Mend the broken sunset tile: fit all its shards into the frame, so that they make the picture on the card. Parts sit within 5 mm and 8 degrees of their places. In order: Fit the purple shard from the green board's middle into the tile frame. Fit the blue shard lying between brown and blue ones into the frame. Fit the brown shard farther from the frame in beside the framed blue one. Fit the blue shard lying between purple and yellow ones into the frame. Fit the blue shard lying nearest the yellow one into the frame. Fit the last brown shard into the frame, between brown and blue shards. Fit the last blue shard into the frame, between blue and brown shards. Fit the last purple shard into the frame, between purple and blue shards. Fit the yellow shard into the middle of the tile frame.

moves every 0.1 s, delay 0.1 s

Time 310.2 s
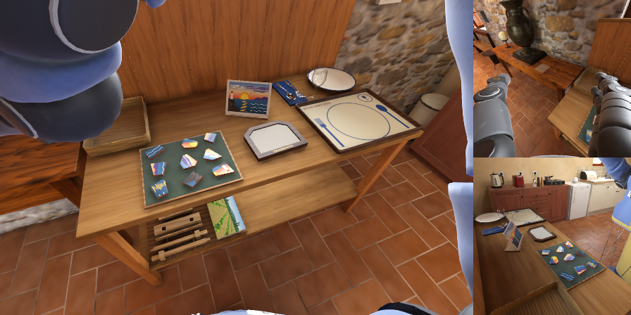C548 R415547315418536544552515584153t500408677i515590678m485590678e552469349

R499499499
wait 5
R499500498
hold
hold
R499499499
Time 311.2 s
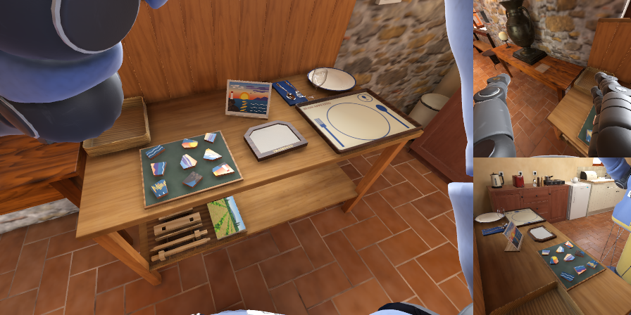C548 R415547315418536544552515584153t500408677i515590678m485590678e552469350

R501499501498501500500
R505501504494503500500
R511509510488507500500
R516519515483510500500
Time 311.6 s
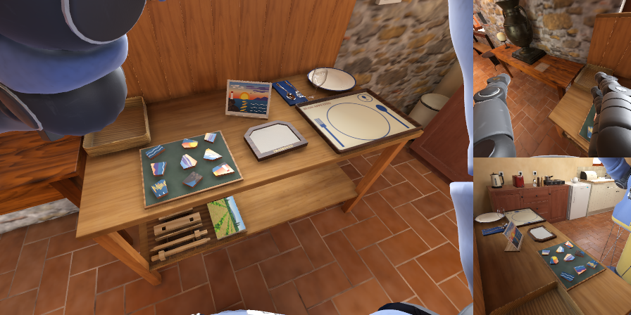C548 R418549318420540545556524579153t500408677i515590678m485590678e556470350

R521528520479513501500
R525535524476517501500
R527538525475519501500e521517511
R527538524476520501500
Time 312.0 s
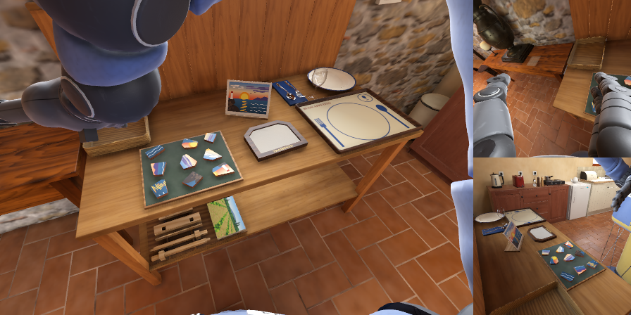C548 R429565328430554546571549551153t500408677i515590678m485590678e564477355

R526538524477521500500
R526540525478522500500
R526541525480524501500
R527541525481525501500e508516507
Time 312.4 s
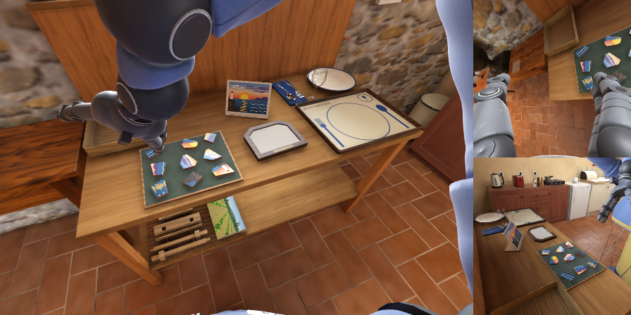C548 R441583340444569547579561506153t500408677i515590678m485590678e570487360

R526541525483526500500
R526541525484527500500
R525542524485527501500e502514507
R526544525486528501500e498502501
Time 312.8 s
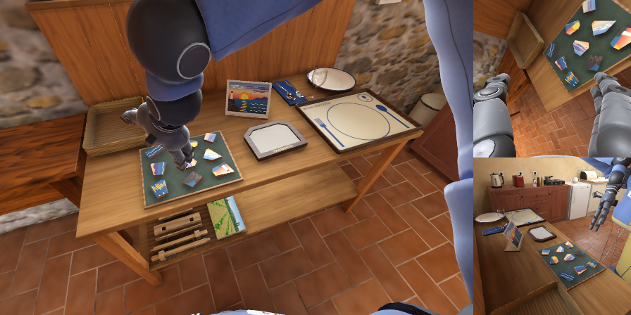C548 R454603351461580546571558459153t500408677i515590678m485590678e572493364

R526544525488529501500e495506503
R526543524490529500500e493517508
R523540521492526500500e493519509
R518534517494521500500e486502501
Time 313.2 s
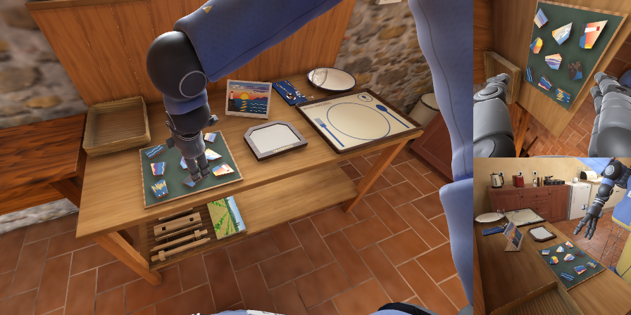C548 R465620361478586546548550428153t500408677i515590678m485590678e570496365

R512526511497515500500e487498500
R507518506499509499500e492505503
R503510502e498508504
R500502501500501500500e502505502
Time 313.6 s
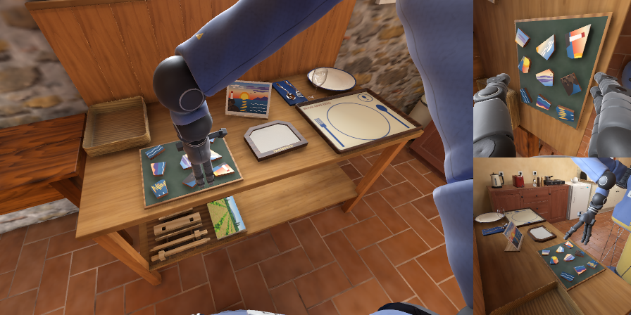C548 R471631366487588545532547418153t500408677i515590678m485590678e565499366

Re502501500
hold
R499498498500499499500t500504500i500496500m500496500
R498497499500497498500t500512500i500488500m500488500
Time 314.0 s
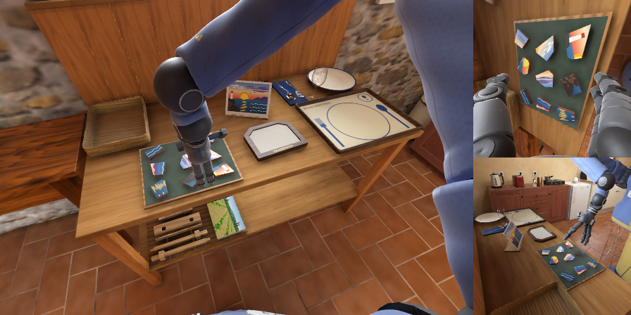C548 R470631366487588545532547418153t500409677i515589678m485589678e564498366

R497495501500494497500
R496496502499489494500t500510499i500489499m500489499
R494499503498483490500t500508499i500490499m500490499
R492502505497477488500t500507500i500489500m500489500
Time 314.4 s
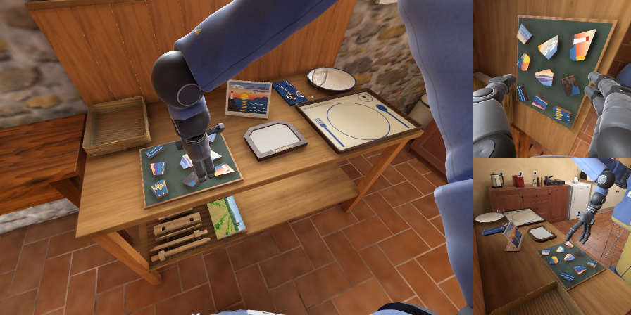C548 R469630367488590541550542424129t500423677i515574678m485574678e565497366

R491503507497473487500t500506500i500488500m500488500
R492504507497472487500t500506500i500487500m500487500e500501501
R492504506496471488500t500507500i500488500m500488500e497500500
R491504506496471489500t500508500i500488500m500488500
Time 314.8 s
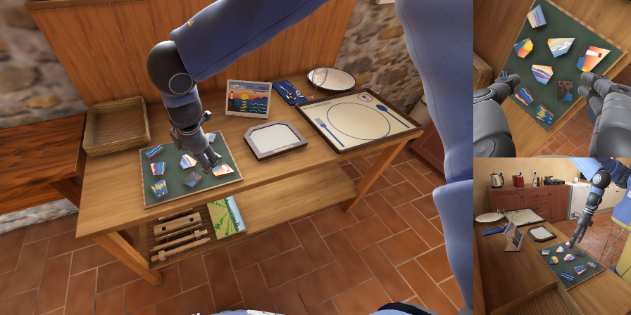C548 R466633370491594532584524451107t500431677i515560678m485560678e564498366

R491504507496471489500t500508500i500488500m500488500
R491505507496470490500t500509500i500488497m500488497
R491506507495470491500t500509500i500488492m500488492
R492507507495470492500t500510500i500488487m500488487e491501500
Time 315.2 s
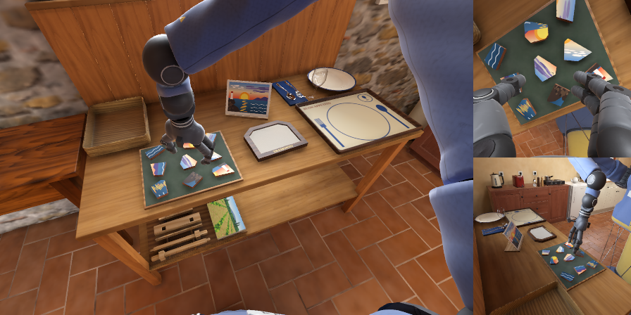C548 R462636373494598521599508492082t500441677i515545675m485545675e561499366

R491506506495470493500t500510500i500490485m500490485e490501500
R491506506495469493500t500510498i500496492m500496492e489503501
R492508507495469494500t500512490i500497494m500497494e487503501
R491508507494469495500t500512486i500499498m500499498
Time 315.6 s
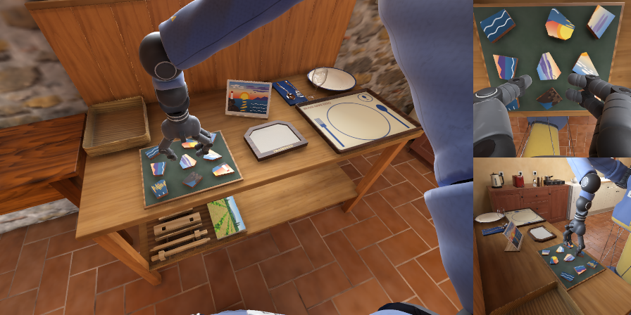C548 R459639376497599511592498538060t500454674i515536662m485536662e555498366

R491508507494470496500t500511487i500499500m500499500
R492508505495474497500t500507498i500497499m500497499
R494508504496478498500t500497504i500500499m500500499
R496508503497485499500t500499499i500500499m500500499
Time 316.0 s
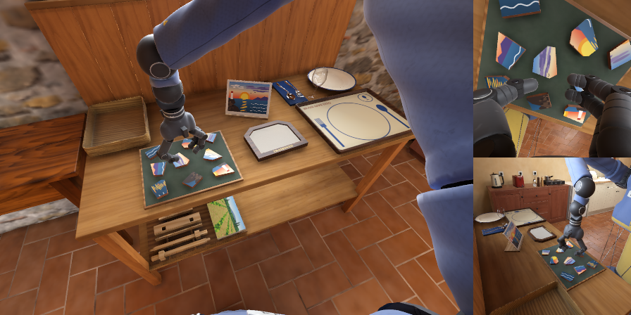C548 R456643379500600502570499572047t500464665i515533660m485533660e549499366

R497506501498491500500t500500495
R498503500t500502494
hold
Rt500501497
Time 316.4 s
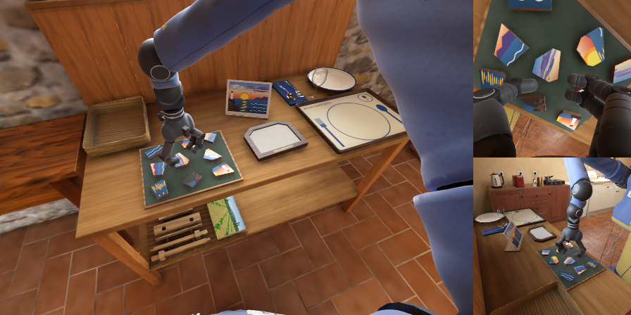C548 R455645380500600500564500577048t500464659i515534660m485534660e548501367

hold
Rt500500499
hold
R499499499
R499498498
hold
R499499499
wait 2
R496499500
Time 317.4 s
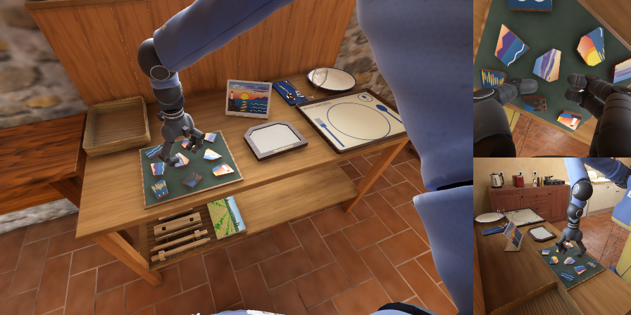C548 R455645379500600500564500577048t500464659i515534660m485534660e547501367

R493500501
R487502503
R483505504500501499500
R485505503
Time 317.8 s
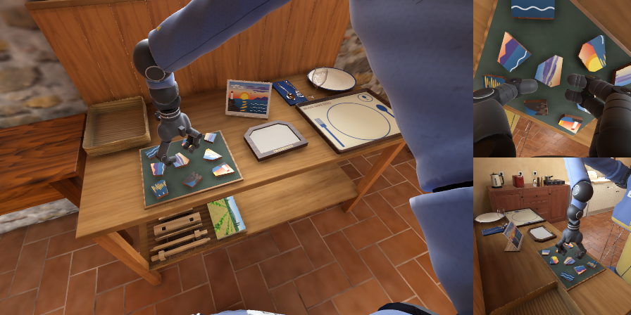C548 R450646381501600500564500577048t500464659i515534660m485534660e542503367

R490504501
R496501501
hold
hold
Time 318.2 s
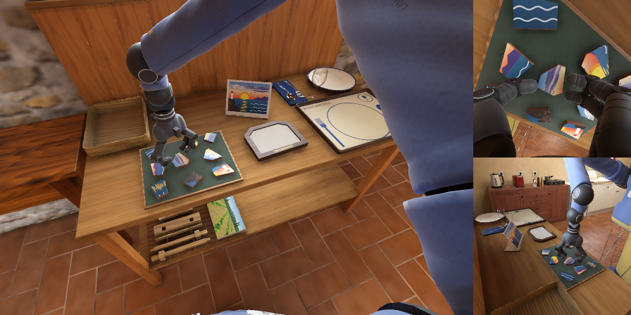C548 R448648382501600500564500576048t500464659i515534660m485534660e540504367

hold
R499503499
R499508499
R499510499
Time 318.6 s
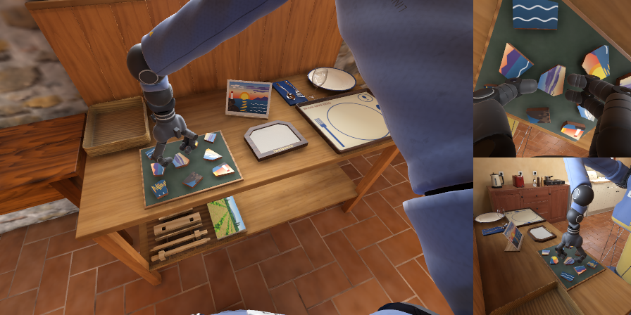C548 R448650382501600500564500576048t500464659i515534660m485534660e540505367

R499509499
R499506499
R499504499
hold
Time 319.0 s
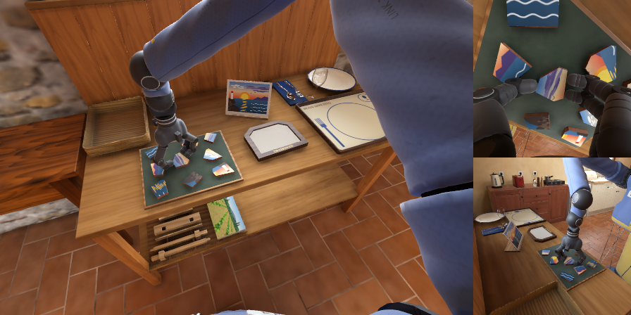C548 R448653382501600500564500577048t500464659i515534660m485534660e539508368

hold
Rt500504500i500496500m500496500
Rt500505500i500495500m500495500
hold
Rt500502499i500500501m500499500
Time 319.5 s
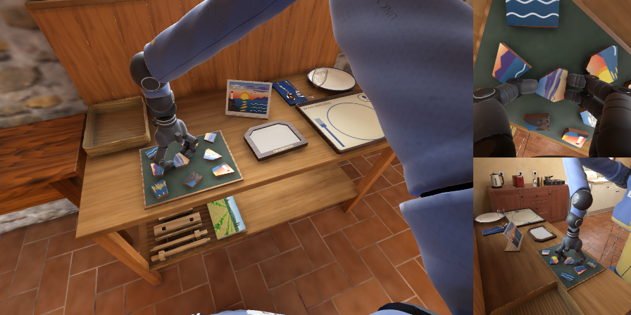C548 R448653382501600500564500576043t500466659i515531660m485532660e539508368

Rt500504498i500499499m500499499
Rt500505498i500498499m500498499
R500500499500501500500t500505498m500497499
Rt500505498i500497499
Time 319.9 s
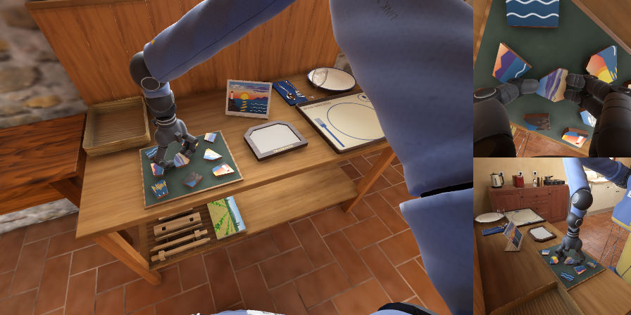C548 R448653382501600500565499576043t500467659i515531660m485532660e539508368

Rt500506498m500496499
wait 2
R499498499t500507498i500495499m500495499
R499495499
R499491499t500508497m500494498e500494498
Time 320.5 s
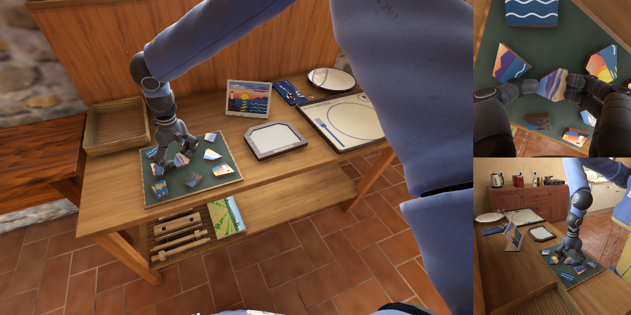C548 R448652382501600500565500576043t500467659i515532660m485532660e539507368

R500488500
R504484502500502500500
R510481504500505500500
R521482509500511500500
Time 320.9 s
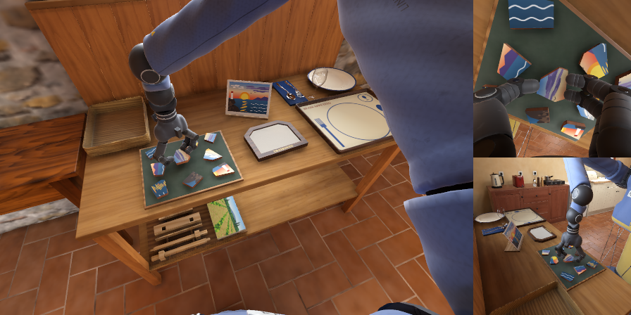C548 R450646383501600500568500574042t500467659i515532661m485532660e543503367

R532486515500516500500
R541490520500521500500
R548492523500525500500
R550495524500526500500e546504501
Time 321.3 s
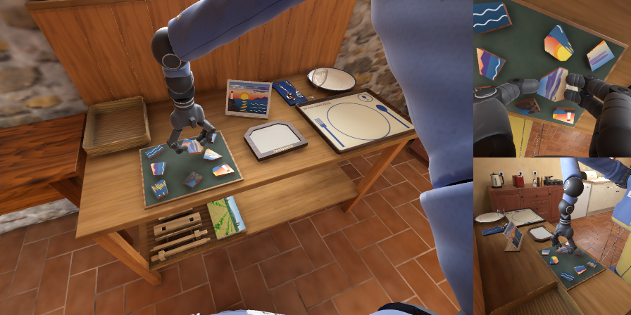C548 R465642390500600500584500554042t500467659i515532661m485532660e555502367

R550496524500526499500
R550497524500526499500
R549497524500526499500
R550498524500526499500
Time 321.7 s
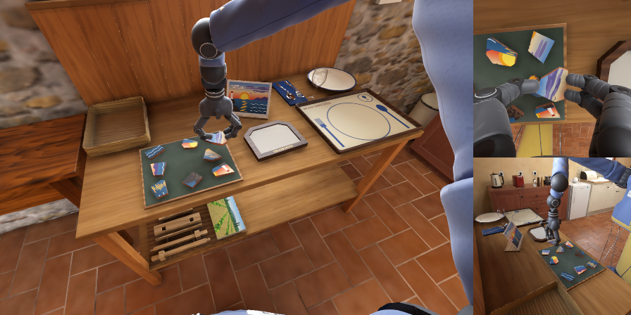C548 R490641402500600500599500511042t500467659i515532661m485532660e581504367

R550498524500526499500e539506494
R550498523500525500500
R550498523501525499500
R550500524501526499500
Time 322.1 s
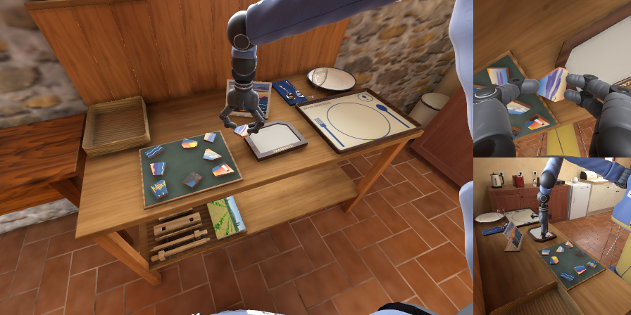C548 R512641413500600500596500472042t500467659i515532661m485532660e598507364

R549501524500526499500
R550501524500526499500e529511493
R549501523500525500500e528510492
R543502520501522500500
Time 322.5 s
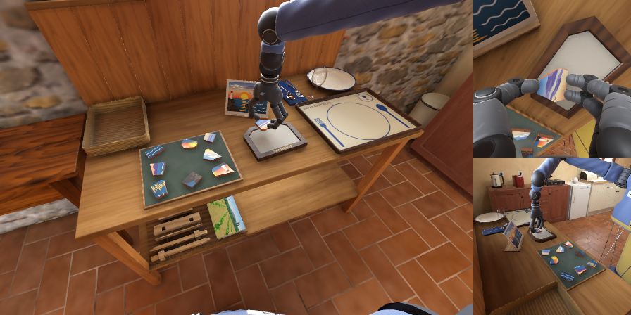C548 R535642424500600499577500437042t500467659i515532661m485532660e612512360

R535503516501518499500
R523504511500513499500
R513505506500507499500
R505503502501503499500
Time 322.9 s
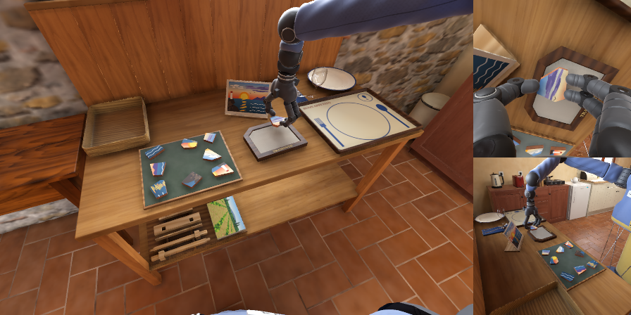C548 R546644430500600499563500422042t500467659i515532661m485532660e617516358

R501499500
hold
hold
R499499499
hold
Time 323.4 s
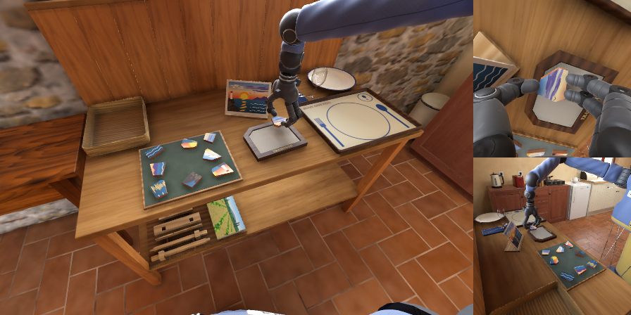C548 R547644430501600500562500422042t500467659i515532661m485532660e618516358

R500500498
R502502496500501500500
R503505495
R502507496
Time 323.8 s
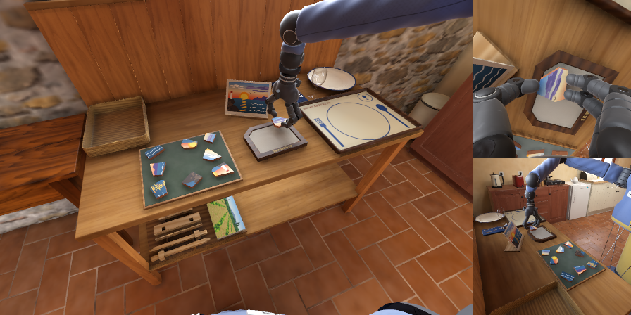C548 R547646429500600500562500421042t500467659i515532661m485532660e619517358

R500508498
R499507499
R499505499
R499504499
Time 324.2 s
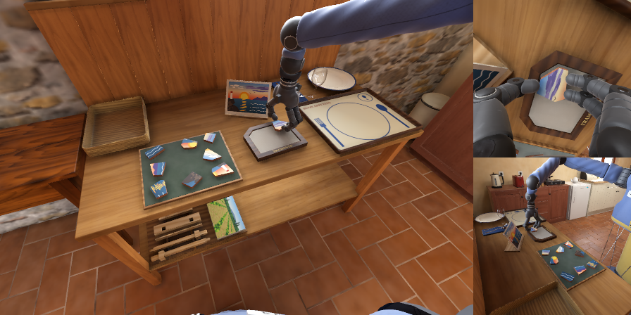C548 R548650429501600500561500421042t500467659i515532661m485532660e619519359

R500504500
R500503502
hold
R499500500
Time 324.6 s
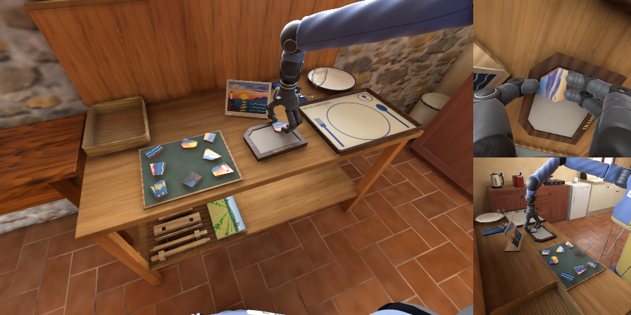C548 R548652430501600500561500421042t500467659i515532660m485532660e619520359

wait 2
Rt500504499i500497499m500497499
Rt500501500i500499500m500499500
Rt500498500i500502500m500502500
Rt500497500i500503500m500503501
Rt500497500
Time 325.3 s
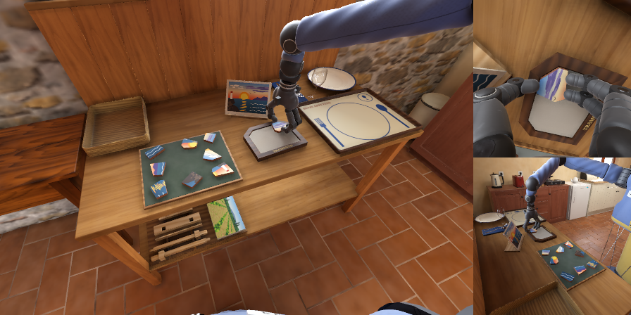C548 R548652430501600500561500421044t500466659i515532660m485533660e618520360

hold
Rt500498500m500500499
Rt500499499m500500499
Rt500500499
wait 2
R499496499
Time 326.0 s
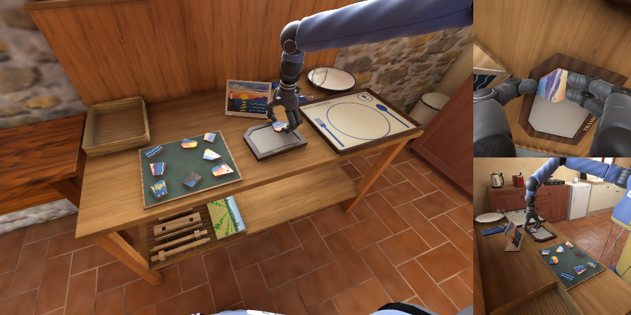C548 R548652430500600500561500421048t500464659i515534660m485535660e619520359

R499493499
R499490499
R499488498e499494499
R495486496504497500500e502490496
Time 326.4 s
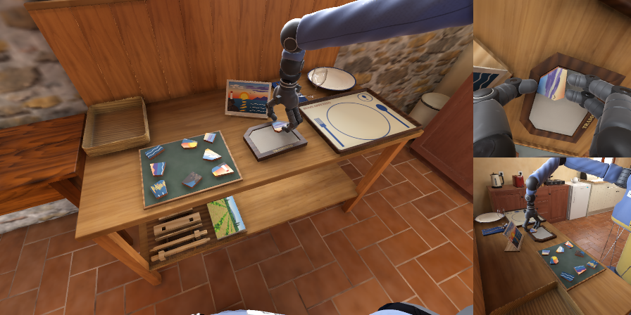C548 R548650429500600500561500421048t500464659i515534660m485535660e619518359

R488484492508493500500e508490493
R479484485514486500500e512490490
R469485480519478499500
R460487474522472497500
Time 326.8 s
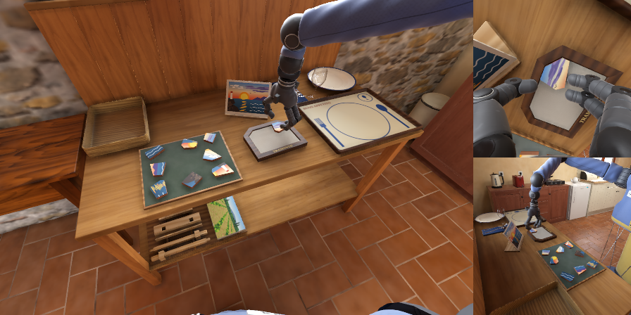C548 R541643426499599516574512433048t500464659i515534660m485535660e623512354

R453487471522468496500
R450491469518467494500e488490503
R451494470514467492500e479490507
R451496471509467491500e472492510
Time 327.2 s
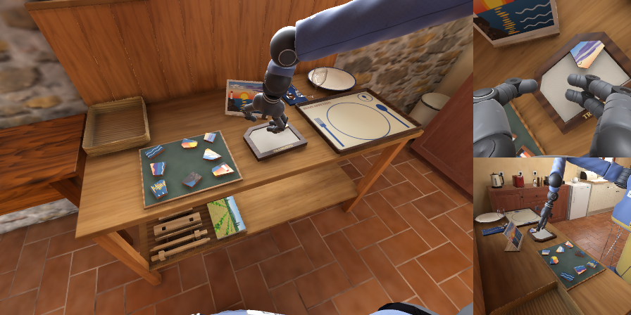C548 R521639414492590542596518480048t500464659i515534660m485535660e617506355

R451499471504468490500e468491511
R451501472499468488500e462492513
R450504473494467487500e456494514
R449506474489467486500e448494514
